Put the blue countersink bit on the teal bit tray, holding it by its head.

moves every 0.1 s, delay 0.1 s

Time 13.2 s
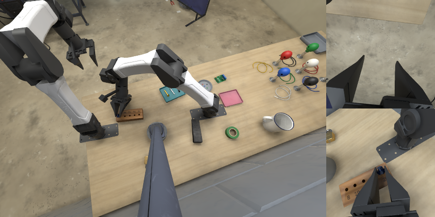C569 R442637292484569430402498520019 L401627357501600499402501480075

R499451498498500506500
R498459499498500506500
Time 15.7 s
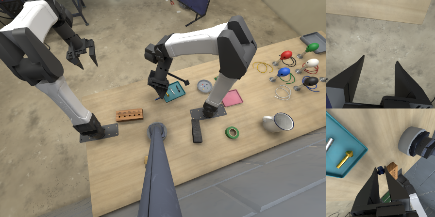C569 R501639319464578449518452414019 L401627357501600499402501480075

R531510525536456534500
R523510521531463527500
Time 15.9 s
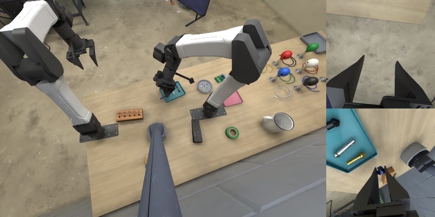C569 R508641322459579454544473414019 L401627357501600499402501480075

R517512517526471521500
R512516512517482513500
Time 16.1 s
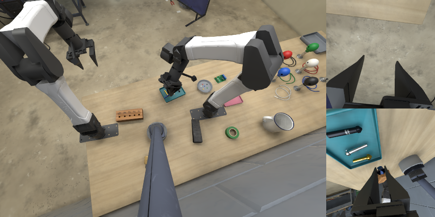C569 R511642324458580457555485418019 L401627357501600499402501480075

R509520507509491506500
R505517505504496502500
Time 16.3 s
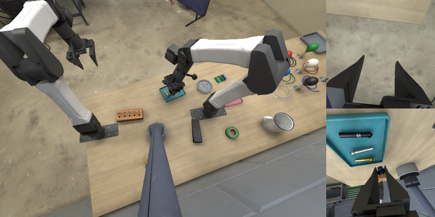C569 R513644325456580459563494422019 L401627357501600499402501480075

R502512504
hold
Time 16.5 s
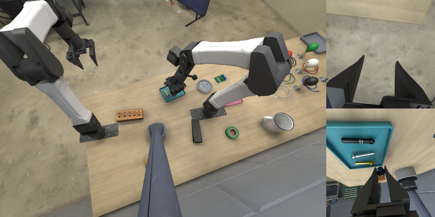C569 R513646325456580459564496423019 L401627357501600499402501480075

R500506504
R501506503
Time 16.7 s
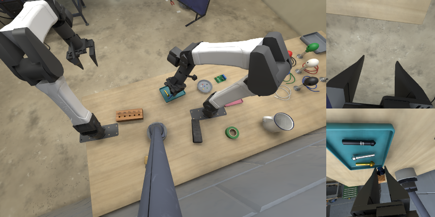C569 R513646325456580460564497423019 L401627357501600499402501480075

R501508505502500499500
R501511508503500500500
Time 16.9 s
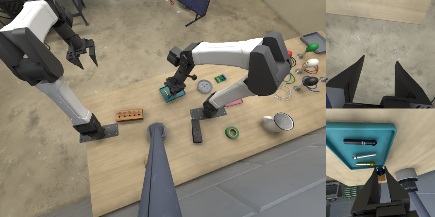C569 R513646325456580460564497423019 L401627357501600499402501480075

R499516510504500501500
R498520511505500501500
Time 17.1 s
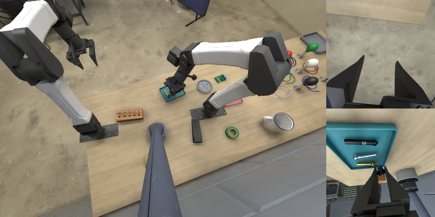C569 R513646326456580460564498423019 L401627357501600499402501480075

R498522509
R499522507
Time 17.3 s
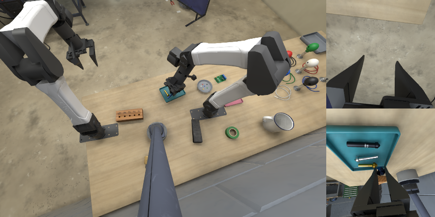C569 R513648327455581461564498423019 L401627357501600499402501480075

R500519505502500500500
R502515503501500499500
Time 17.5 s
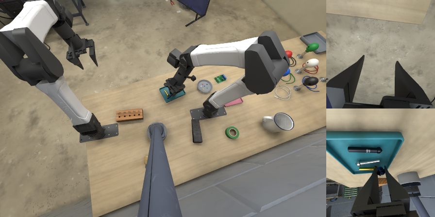C569 R513651327455581462564499423019 L401627357501600499402501480075

R502511502
hold
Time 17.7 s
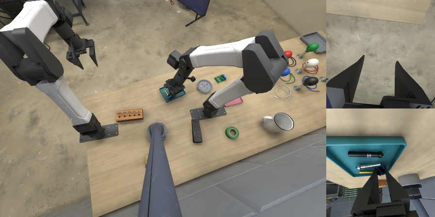C569 R513652327455581462564499423019 L401627357501600499402501480075

hold
R503509501
R505510500500500498500
R505511500
R504510500500500498510
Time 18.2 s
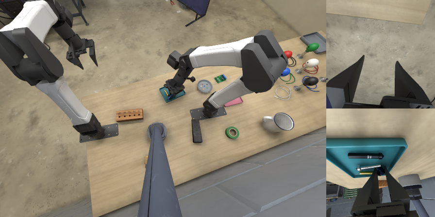C569 R512653327455581462564499423019 L401627357501600499402501480075

R503506500500500499505
R503502498
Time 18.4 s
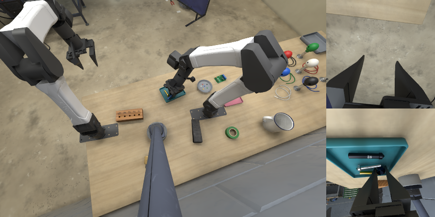C569 R512652328454581462564500423027 L401627357501600499402501480075

R502500499
R502498500500500499500
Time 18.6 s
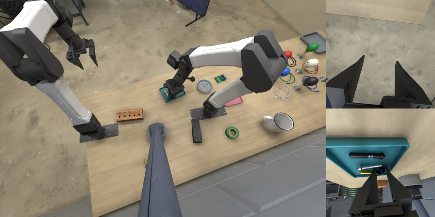C569 R512652328454581462564500423024 L401627357501600499402501480075

R503495500
R504491500499500498500
R505484499
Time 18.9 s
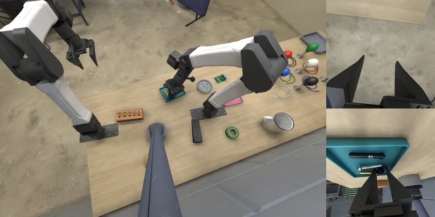C569 R512652327455581462564500423024 L401627357501600499402501480075

R505476499499500498500
R505465500499499499500
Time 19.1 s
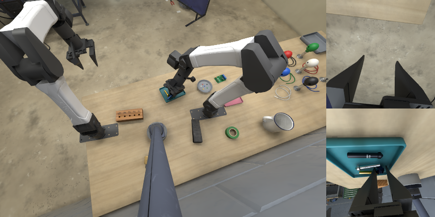C569 R513651327456581461564497423024 L401627357501600499402501480075

R507456501499499499531
R511448500498499499500
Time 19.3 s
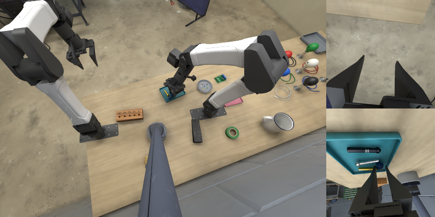C569 R513647327456581461564498423028 L401627357501600499402501480075

R515444498497498498500
R512448500498499499500
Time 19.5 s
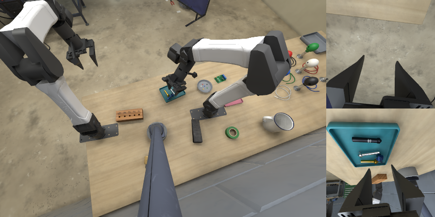C569 R513640329456581461564498423055 L401627357501600499402501480075

R507456503500499501500
R504469502
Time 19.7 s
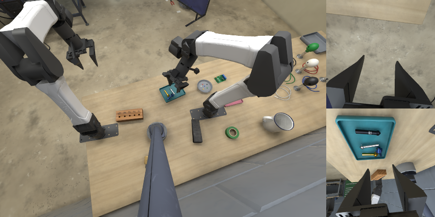C569 R514634329456581461564498423055 L401627357501600499402501480075

hold
hold
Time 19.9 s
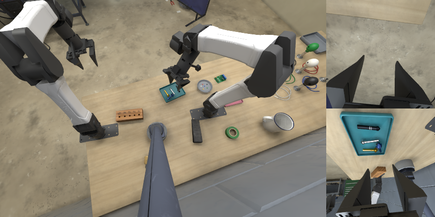C569 R515631330456581461564498423055 L401627357501600499402501480075

R501492499
R500493500501500502500
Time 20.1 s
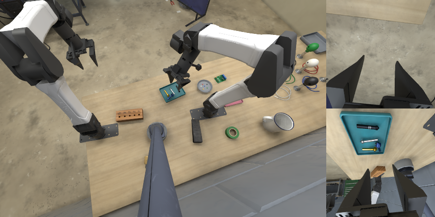C569 R515631329456581460564497423055 L401627357501600499402501480075

hold
hold
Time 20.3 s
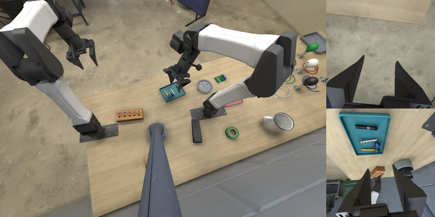C569 R515631329457581460564497423055 L401627357501600499402501480075

hold
hold
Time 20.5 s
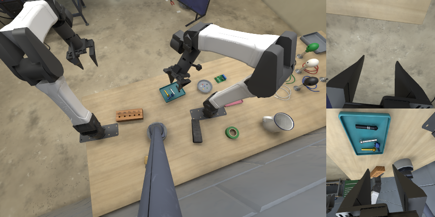C569 R515630329456581460564497423055 L401627357501600499402501480075

hold
hold
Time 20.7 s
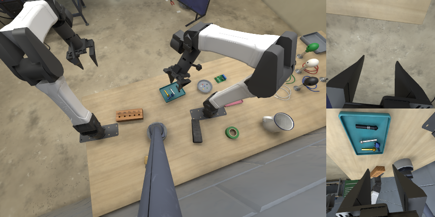C569 R515630329456581461564497423055 L401627357501600499402501480075

hold
hold
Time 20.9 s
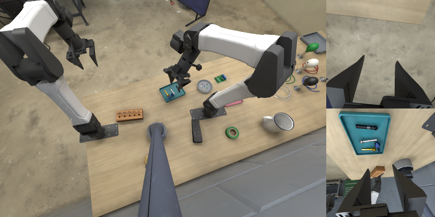C569 R515630329456581461564497423055 L401627357501600499402501480075

done
